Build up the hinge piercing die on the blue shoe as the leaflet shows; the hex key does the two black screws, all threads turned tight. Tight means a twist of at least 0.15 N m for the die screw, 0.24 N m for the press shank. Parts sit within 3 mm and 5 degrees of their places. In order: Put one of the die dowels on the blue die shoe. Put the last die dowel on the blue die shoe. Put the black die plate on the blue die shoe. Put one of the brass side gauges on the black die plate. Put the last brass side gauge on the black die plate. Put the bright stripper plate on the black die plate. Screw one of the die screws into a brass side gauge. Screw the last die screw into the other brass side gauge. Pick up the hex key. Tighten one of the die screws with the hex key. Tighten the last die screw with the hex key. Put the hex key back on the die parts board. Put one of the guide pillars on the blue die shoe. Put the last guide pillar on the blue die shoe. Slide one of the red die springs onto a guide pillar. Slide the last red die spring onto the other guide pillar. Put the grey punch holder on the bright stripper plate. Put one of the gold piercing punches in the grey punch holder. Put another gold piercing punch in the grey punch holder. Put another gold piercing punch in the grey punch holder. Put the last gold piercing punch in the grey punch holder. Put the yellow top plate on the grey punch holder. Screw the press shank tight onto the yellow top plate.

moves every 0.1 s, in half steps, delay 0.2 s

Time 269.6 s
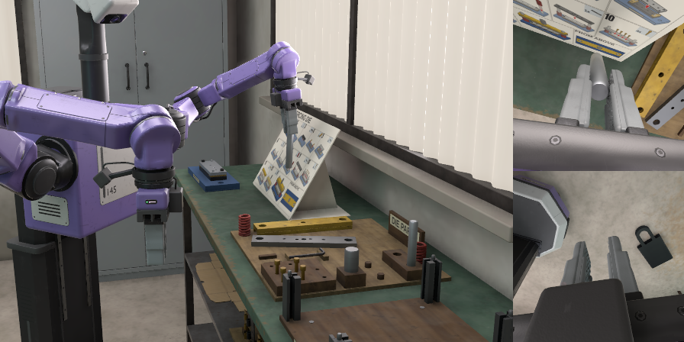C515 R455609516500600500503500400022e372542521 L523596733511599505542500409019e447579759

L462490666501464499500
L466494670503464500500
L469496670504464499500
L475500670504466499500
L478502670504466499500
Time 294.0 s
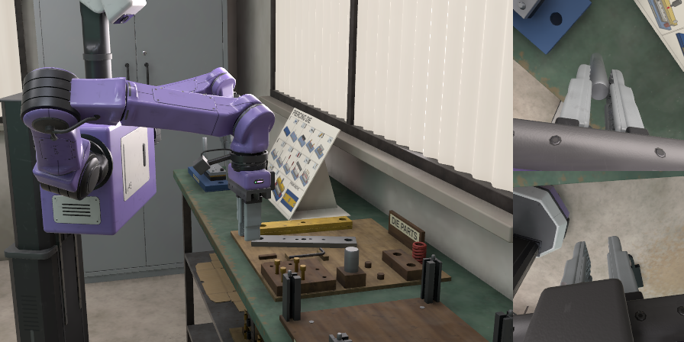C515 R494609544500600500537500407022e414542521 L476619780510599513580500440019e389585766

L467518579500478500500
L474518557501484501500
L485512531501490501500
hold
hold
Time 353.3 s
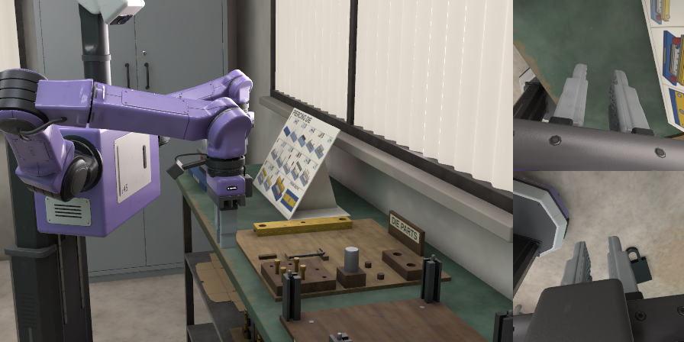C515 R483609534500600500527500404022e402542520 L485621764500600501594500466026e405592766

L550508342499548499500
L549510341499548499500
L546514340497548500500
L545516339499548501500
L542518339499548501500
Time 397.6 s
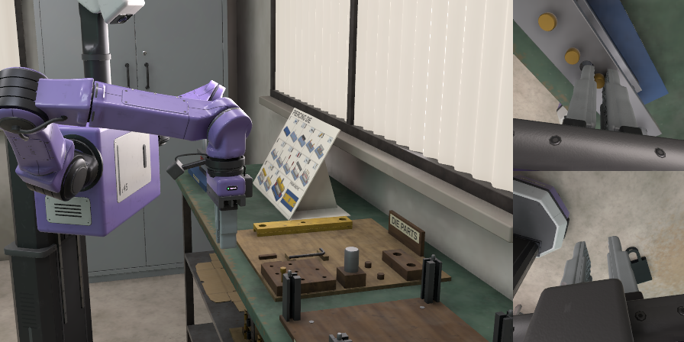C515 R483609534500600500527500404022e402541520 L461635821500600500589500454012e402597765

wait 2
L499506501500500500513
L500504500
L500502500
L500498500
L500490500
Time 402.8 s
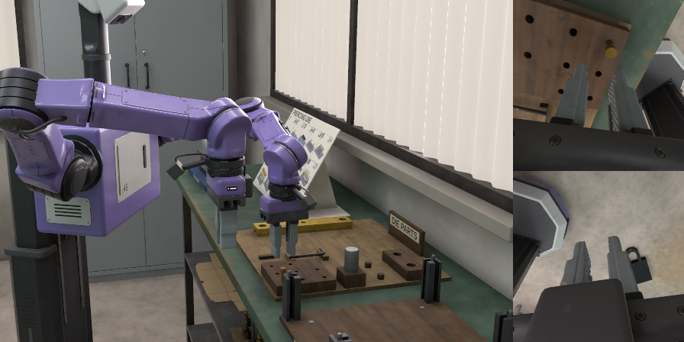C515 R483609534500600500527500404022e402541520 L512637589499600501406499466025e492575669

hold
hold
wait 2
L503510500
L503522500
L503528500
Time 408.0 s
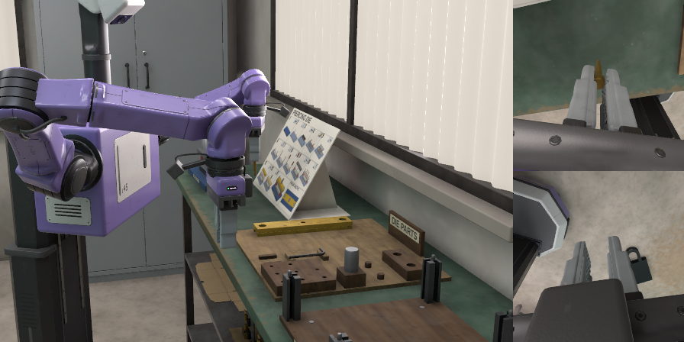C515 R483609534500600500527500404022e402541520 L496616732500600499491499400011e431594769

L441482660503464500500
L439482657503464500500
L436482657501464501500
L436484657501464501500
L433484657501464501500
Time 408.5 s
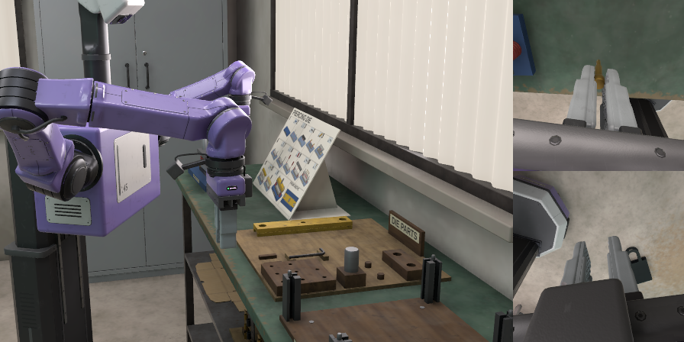C515 R483609534500600500527500404022e402541520 L485613763501600500516499401011e409592767

L432484656503464500500
L432484653503464500500
L435486645503466500500
L444496628501468501500
L452510607501472501500
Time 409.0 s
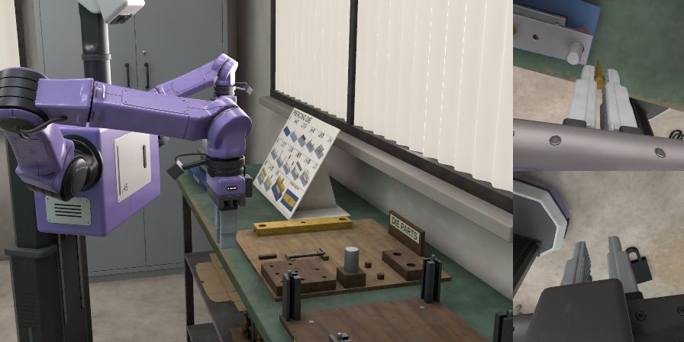C515 R483609534500600500527500404022e402541520 L472610794500600499540499408011e400587765

L466534578
L477554554
L487562531503496500500
L494556514
L498538504
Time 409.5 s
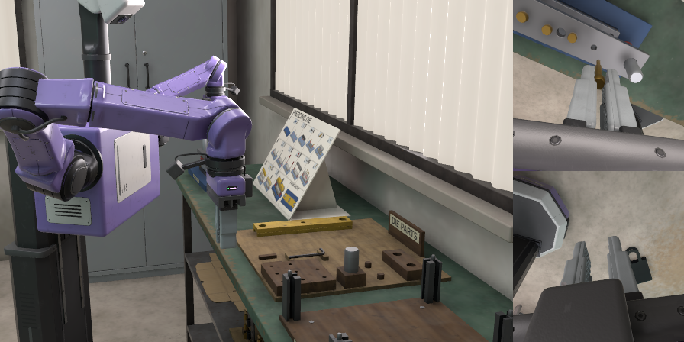C515 R483609534500600500527500404022e402541520 L464615812500600500553500415011e400586765

hold
hold
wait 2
L500502500
L500506500499500501500
L501510501
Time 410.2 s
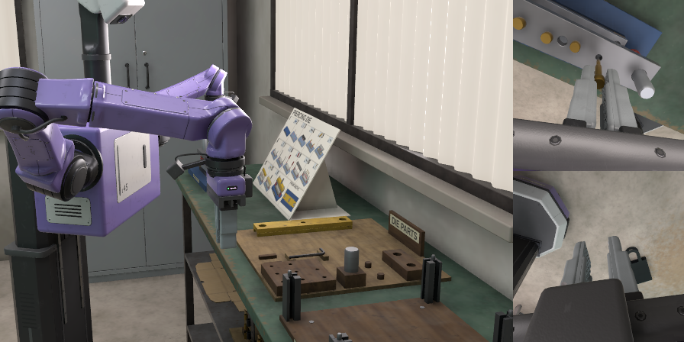C515 R483609534500600500527500404022e402541520 L463621813500600501553501415011e399591764

L501514501
L501514501
L500514500
L499514499
L499514499
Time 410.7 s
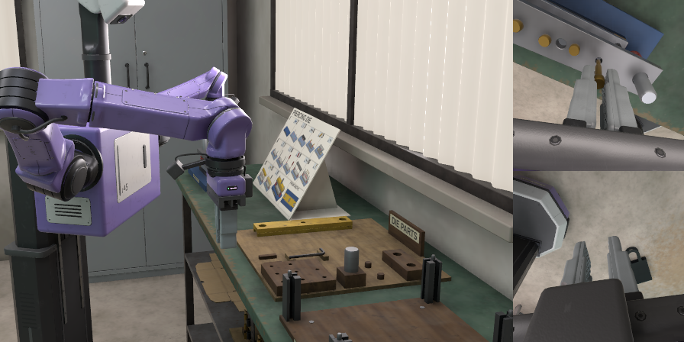C515 R484609534500600500527500404022e402541520 L464623813499600500553500415011e400591765

L500514500
L500516500
L500516500
L500516500
L500514500
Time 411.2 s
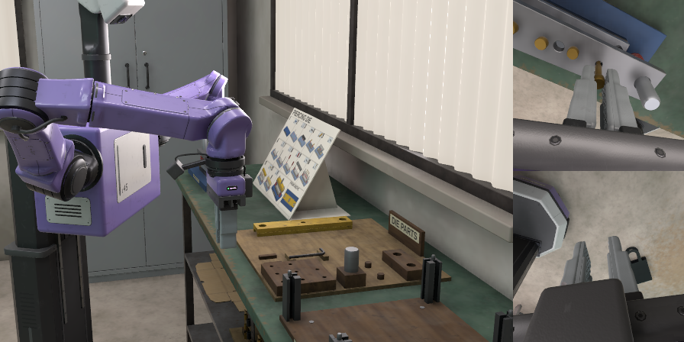C515 R483609534500600500527500404022e402541520 L463626813499600500553500415011e399593764

L501514499
L500514500
L500514500
L500514500
L500514500
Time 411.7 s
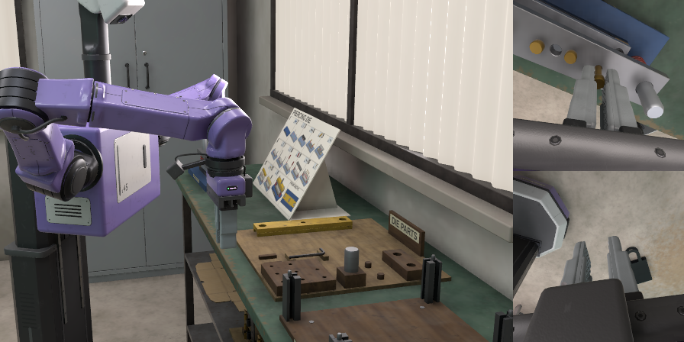C515 R483609534500600500527500404022e402541520 L463629813499600500553500415011e399595764

L500516500
L500516500
L500514500
L500514500
L500514500
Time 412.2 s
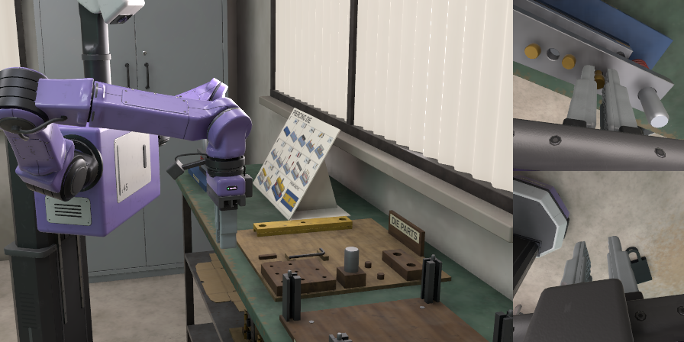C515 R483609534500600500527500404022e402541520 L463632813499600500553500415011e399597764

L500516500
L500514500
L500512500
hold
hold
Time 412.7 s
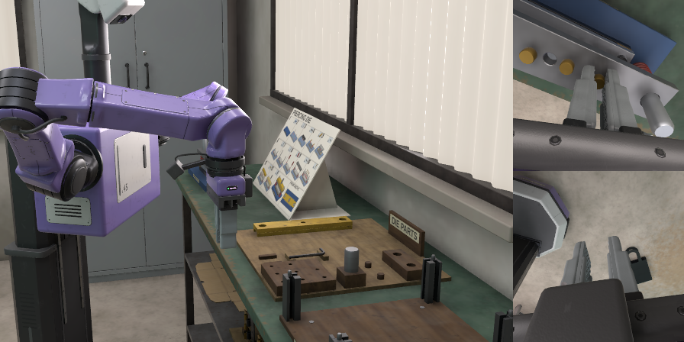C515 R483609534500600500527500404022e402541520 L463635813500600500553500415011e399598763

hold
L501502501
hold
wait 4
L500500500500500500513
hold
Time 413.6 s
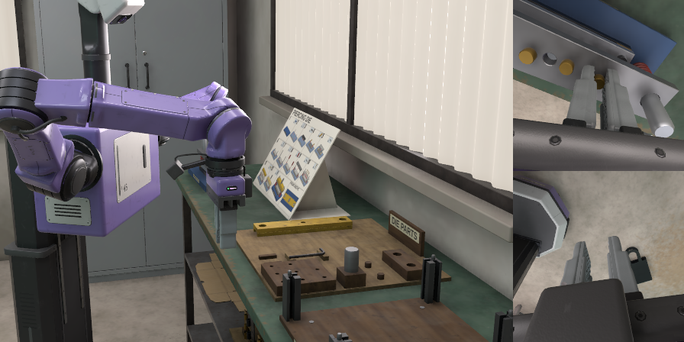C515 R483609534500600500527500404022e402541520 L463635813499600500553500415012e399598763

hold
hold
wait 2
L500496500
L500486500
L501468499
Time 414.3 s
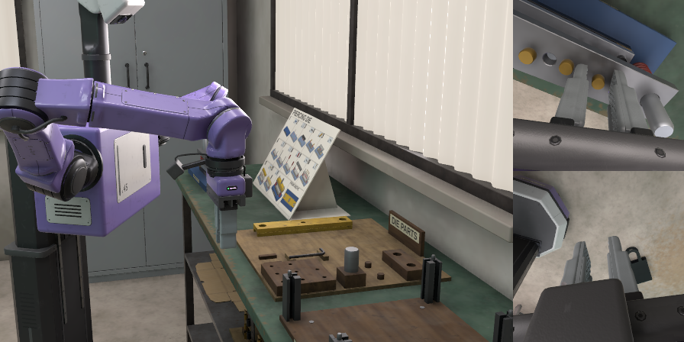C515 R483609534500600500527500404022e402541520 L464635813499600500553500415025e399598763

L503446494
L509432483
L518434464500504500500
L532448438500506500538
L547466410500508500500
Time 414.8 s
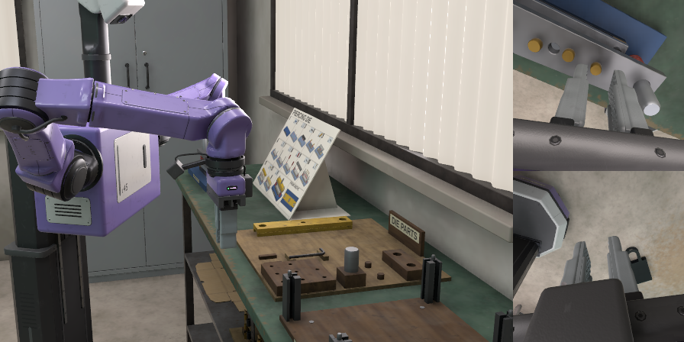C515 R483609534500600500527500404022e402541520 L464627812499600500553500415025e399594764

L558478386499508499500
L569484368499510499500
L574490356499510499500
L577494350499512501500
L578498349499512501500
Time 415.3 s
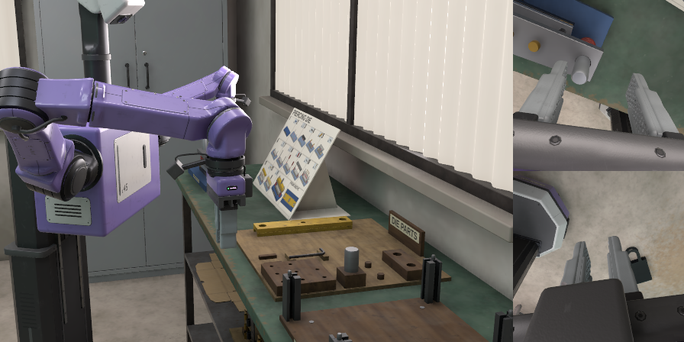C515 R483609534500600500527500404022e402541520 L475620792500600500548500413063e400593764

L577504350499512501500
L575510354499510499500
L568514367499510499500
L561516381499508499500
L552516397499508499500
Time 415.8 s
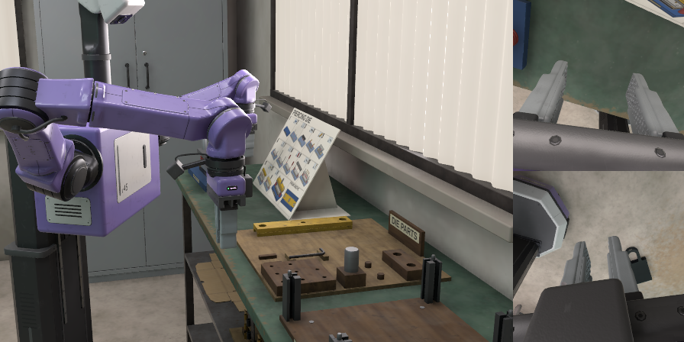C515 R484609534500600500527500404022e402541520 L490621762499600501542501409063e411595767

L549518403499508499500
L554520396499508499500
L563524382499510499500
L570526367499510499500
L575530357499510499500
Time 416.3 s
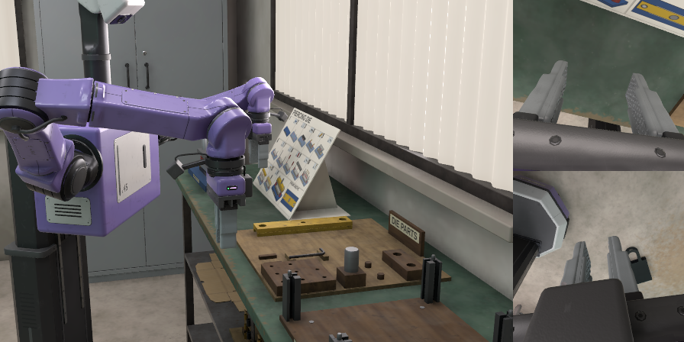C515 R483609534500600500527500404022e402541520 L501624741500600500536500407063e425596769

L577530353499510499500
L577530353499510499500
L575530352499512499500
L574532356497512497500
L569534363497512497500
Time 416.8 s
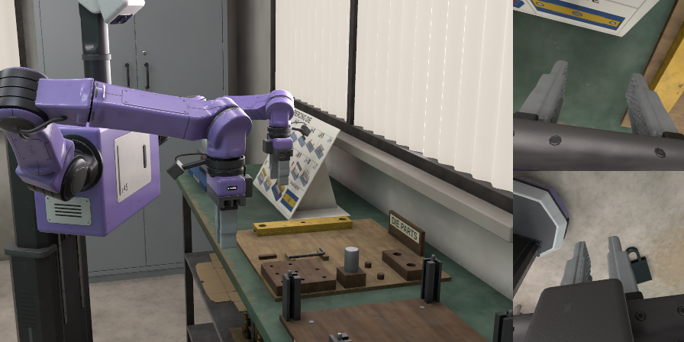C515 R483609534500600500527500404022e402541520 L516630713499600501529501404063e449586766

L563540379497510497500
L549554406
L534564433
L520566463
L511556482
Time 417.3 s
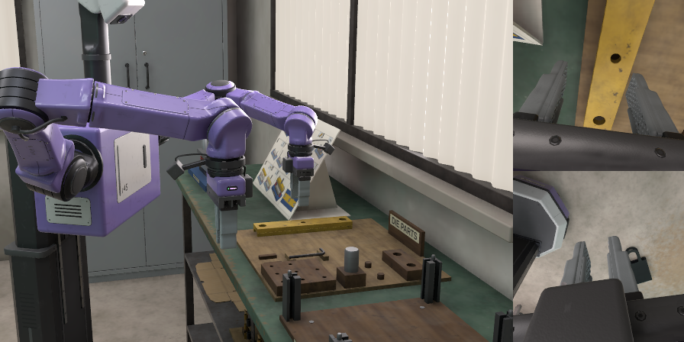C515 R484609534500600500527500404022e402541520 L528638688499600501522501403063e472573751

L506536495
hold
hold
hold
hold
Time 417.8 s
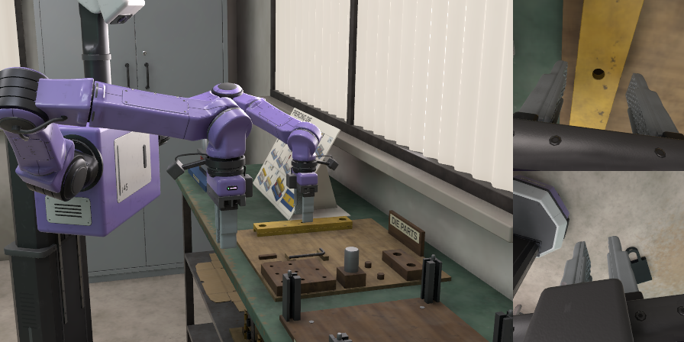C515 R484609534500600500527500404022e402541520 L530647685500600500522500403063e477575747

L500502500
L499506499
L499510499
L499514499499500501500
L500516500
L499516501
L499514501e500512503
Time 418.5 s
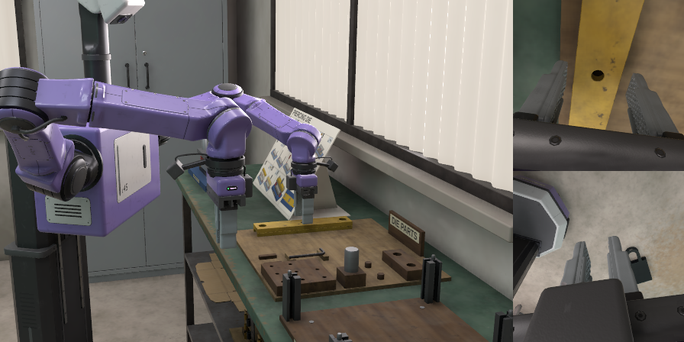C515 R483609534500600500527500404022e402541520 L530648685500600500522500402063e477575747

L497514500
L499514499
L500516500
L500516500
L500516500
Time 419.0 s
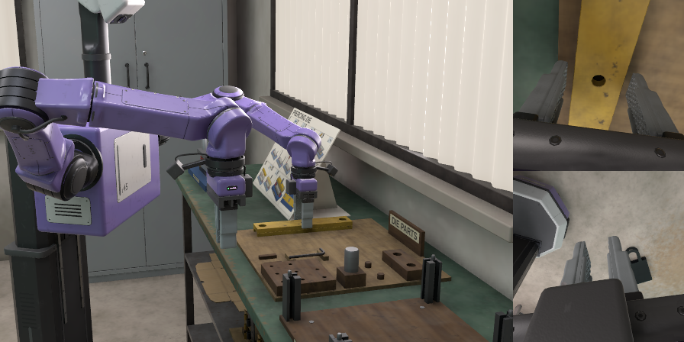C515 R483609534500600500527500404022e402541520 L530651685500600499522499403063e477577747

L500514500
L500512500
hold
hold
hold
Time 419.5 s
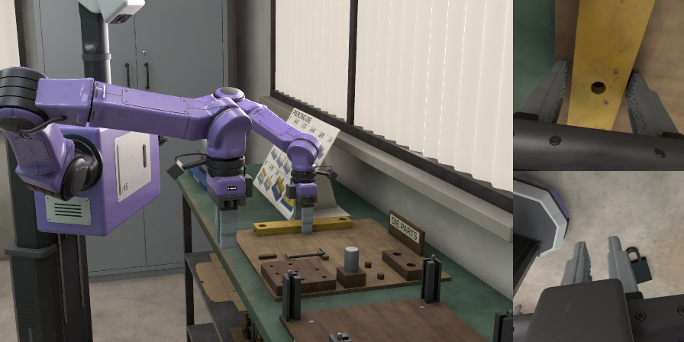C515 R483609534500600500527500404022e402541520 L530654685500600499522499403063e477578747

L500500500500500500460
L500500500500500500460
L500500500500500500460
L500500500500500500490
L500500500500500500490
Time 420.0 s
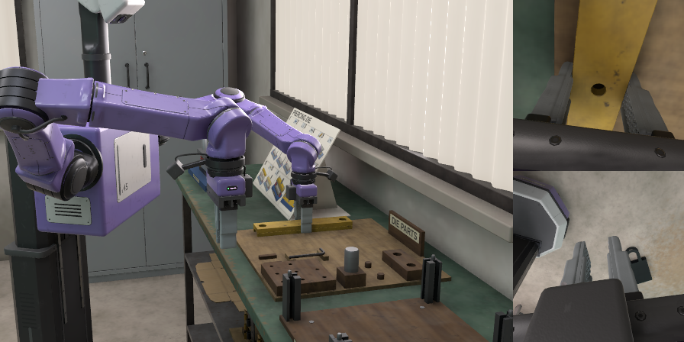C515 R483609534500600500527500404022e402541520 L530655685500600499522499403050e477578747

L500500500500500500490
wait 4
L497484500
L493464498
L482436495500498500500
L468412489499492499500
L455402484500476497500
L447414481501460499500
L439428478500448500500
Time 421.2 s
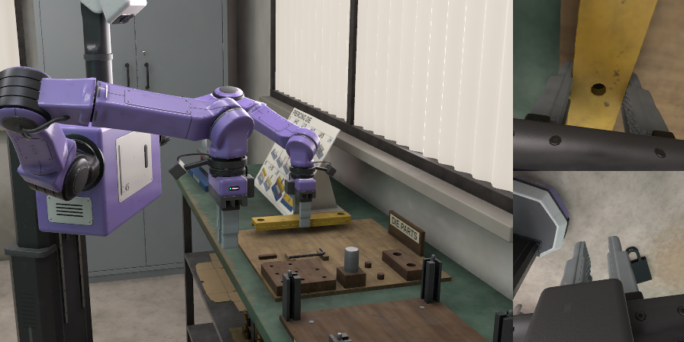C515 R484609535499600500527500404022e402541520 L528649685499600500524500403050e476576748

L430438477500442500500
L420438481500438500500
L414436490500436500500
L418440505500436500500
L427446524499438501500
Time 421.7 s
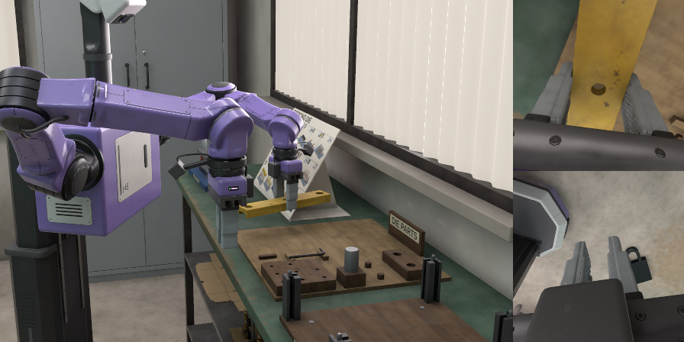C515 R484609534500600500527500404022e402541520 L516636681500600500556500417050e471574752

L440454550500438500500
L450460573499438501500
L456466597500438500500
L463470616499438499500
L464472634500436500500
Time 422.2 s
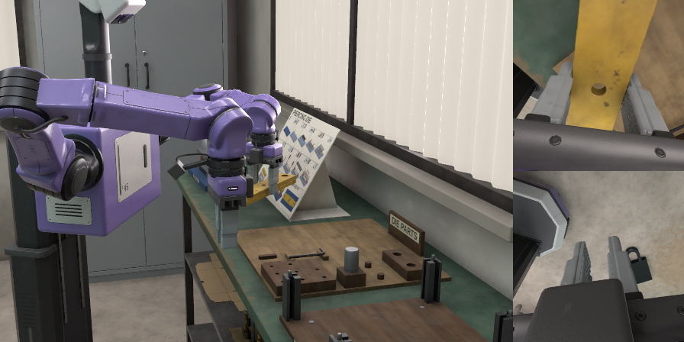C515 R484609534500600500527500404022e402541520 L502628687500600500586500449050e460577760

L464474647500434500500
L461474656499432501500e365574519
L460476657499432501500
L455476658500440500500
L454478660500452500500
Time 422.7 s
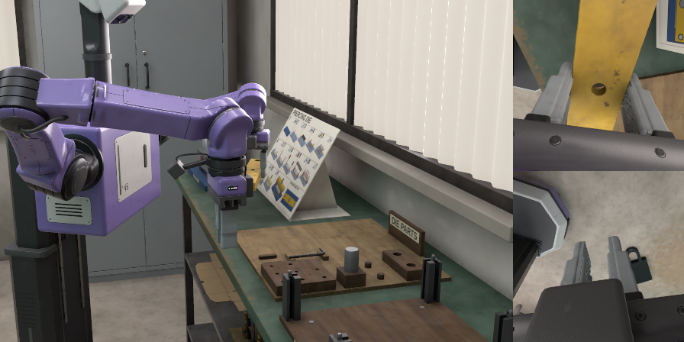C515 R484609535500600500527500404022e402541520 L495624714501600500600499491050e436594768

L453478658501468499500
L453478658500480500500
L451480659501488501500
L448480659503492500500
L448482659503492500500
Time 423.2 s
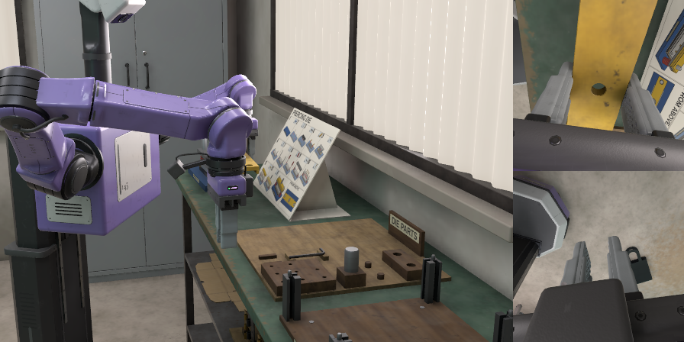C515 R484609535500600500527500404022e402541520 L486622746501600499598500522050e411599767

L447482658
L447482658501492499500
L446482659
L446482659503492500500
L444484658
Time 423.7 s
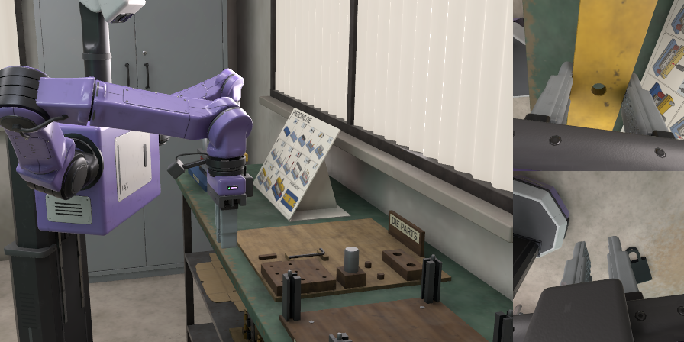C515 R484609535500600500527500404022e402541520 L476620778500600499597500526050e399595764

L446488654
L446492645
L451494627
L459496603
L470502574
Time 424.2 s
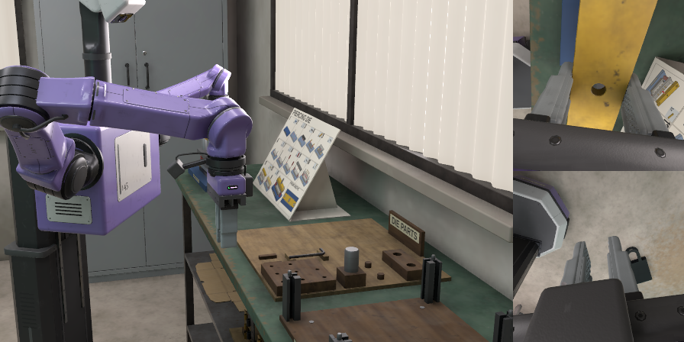C515 R484609535500600500527500404022e402541520 L466620809500600499596500529050e399590764

L481508547
L489506524
hold
hold
hold
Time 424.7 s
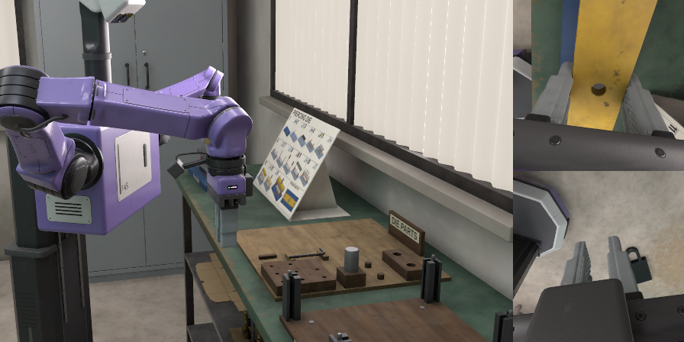C515 R484609535500600500527500404022e402541520 L460624825500600499596500529050e403588766

hold
hold
L499486496
L499484493
L498482491
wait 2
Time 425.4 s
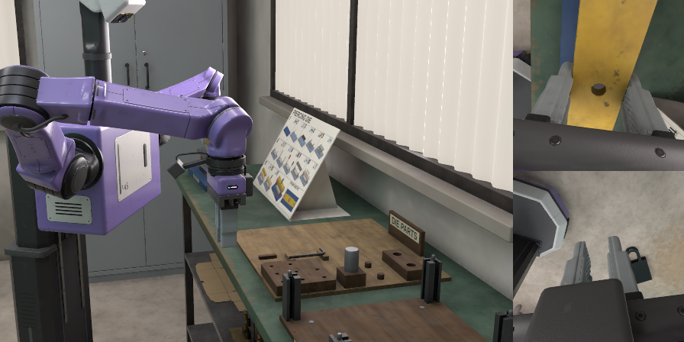C515 R484609535500600499527500404022e402541520 L460624826500600500596500529050e403589766

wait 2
L499490496
L499494496501498499500
L499498496
L499502496
L499502496
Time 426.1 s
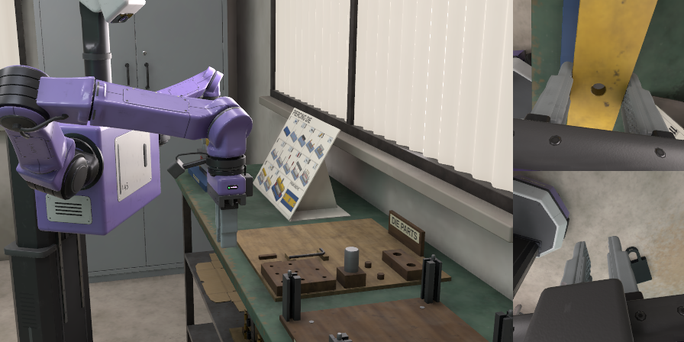C515 R484609535500600499527500404022e402541520 L460624825500600500596500529050e403589766

L497502494
L497500494
L496500496
L497502497
L497502497
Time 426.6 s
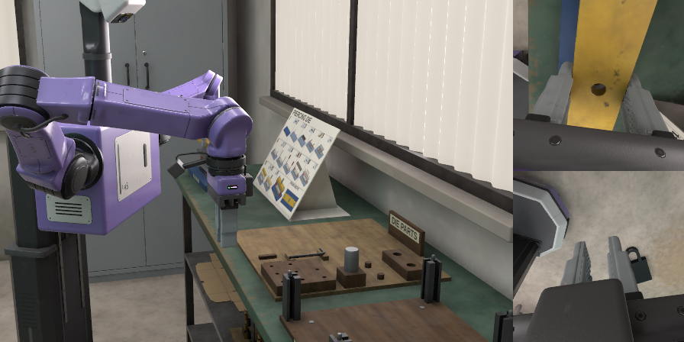C515 R484609535500600499527500404022e402541520 L460627825501600500595499530050e402591766

L499502496
L499502496
L499502496
L499502496
L499500496
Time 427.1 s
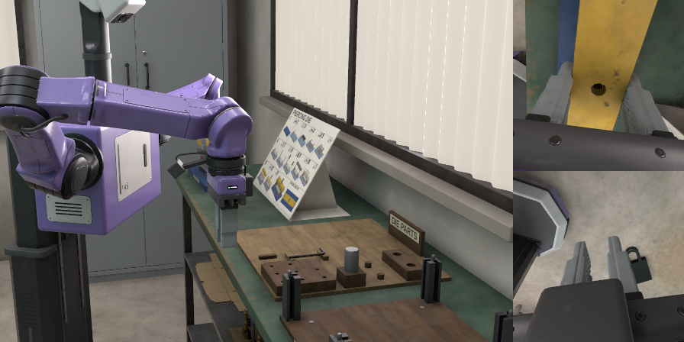C515 R484609535500600499527500404022e402541520 L460630825501600500595499530050e402592765

L499500496
L499500496
L499502496
L499502496
L499502496
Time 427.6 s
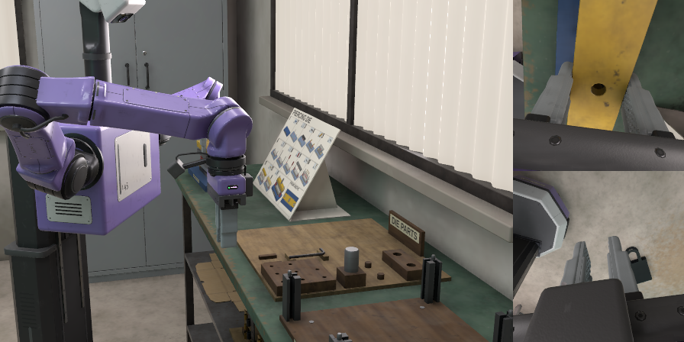C515 R484609535500600499527500404022e402541520 L460633825501600500595499530050e402594765

L499500496
L499502496
L499504496
hold
hold
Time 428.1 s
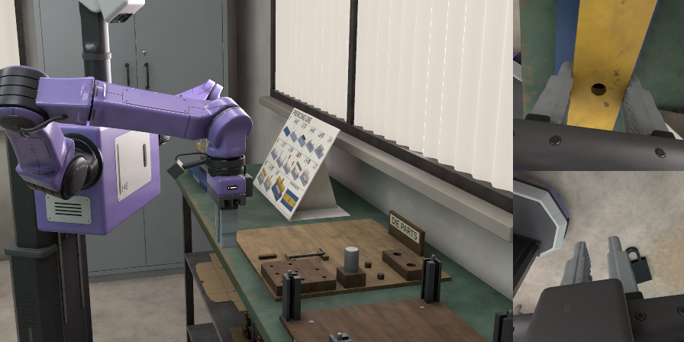C515 R484609535500600500527500404022e402541520 L459635825500600500595500530050e402595765

hold
L499512499501500499512
hold
L499510499
L500498500
L500478500
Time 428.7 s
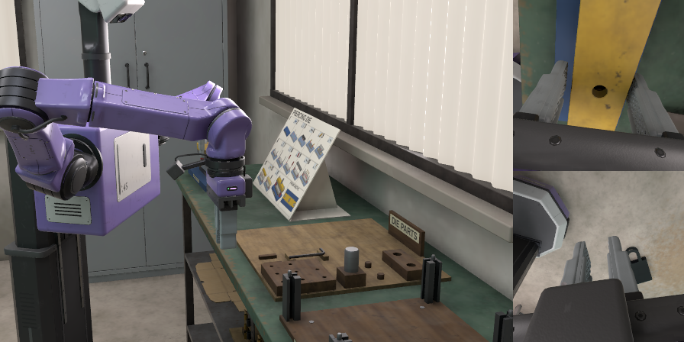C515 R483609534500600500527500404022e402541520 L459636825501600501595499530062e402596765

L500458497
L503440492
L509434481
L519446458499508501500
L529462435499516501483
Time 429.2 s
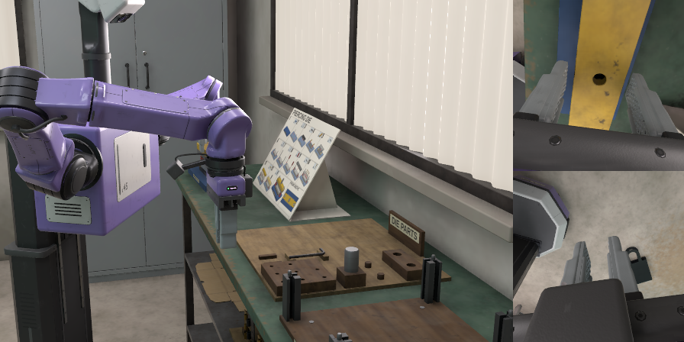C515 R483609534500600500527500404022e402541520 L460630824501600501595499530062e402593765

L543478405499526501500
L556484380500530500500e479500492
L564488362500534500500
L568490353500534500500
L571492347497536500500
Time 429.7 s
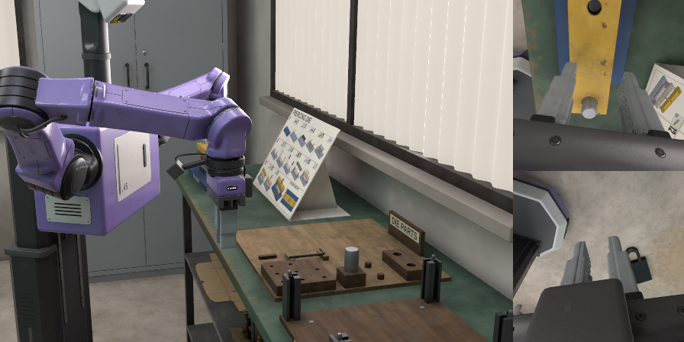C515 R483609534500600500527500404022e402541520 L467623808501600501599499517045e399591764

L571494344497536500500
L571494344497536500500
L571496344497536500500
L573498343497536500500
L573500343499536501500
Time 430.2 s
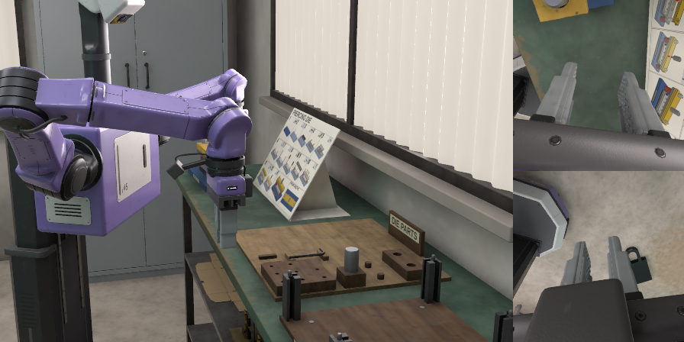C515 R483609534500600500527500404022e402541520 L481621778501600501600499492045e401592765

L573502343500536500500
L573502346499536499500
L571504347499536499500
L570504351497536500500
L562506364499532499500
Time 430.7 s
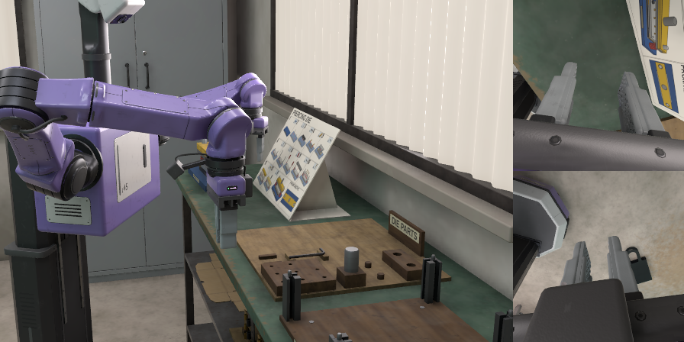C515 R484609534500600500527500404022e402541520 L496621747501600501595500468045e417593769

L556506378499528499500
L551508390499526499500
L550508392499526499500
L557510382497528500500
L563510368499532499500
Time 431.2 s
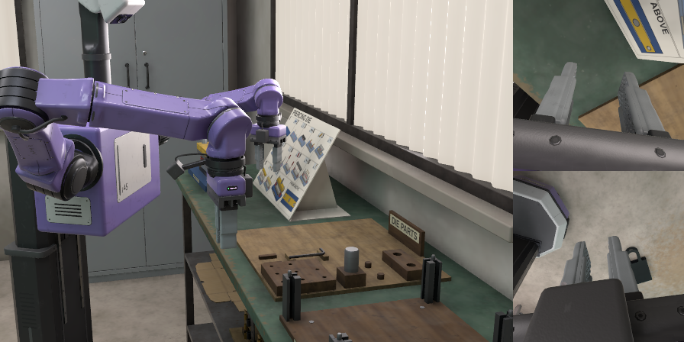C515 R484609534500600500527500404022e402541520 L508623721500600501586500448045e439588768

L568512356499534499500e631458439
L571512347499536499500e632464425
L571514344497536500500e631468406
L573514343497536500500e625472393
L573514343499536499500e614480384
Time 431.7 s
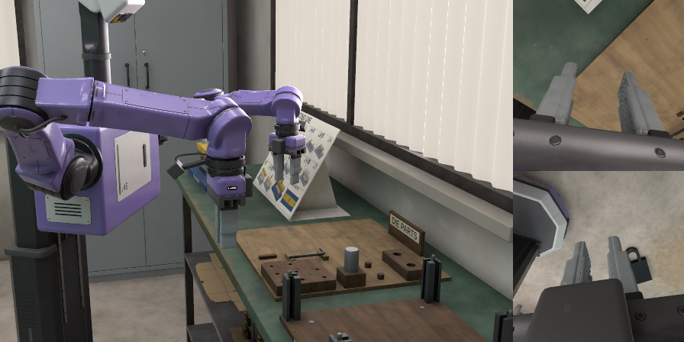C515 R484609534500600500527500404022e402541520 L521625694500600501572500431045e463580759

L573512343499536499500
L573512343497536497500
L573512343497536497500
L573512343497536497500
L571514344499536499500
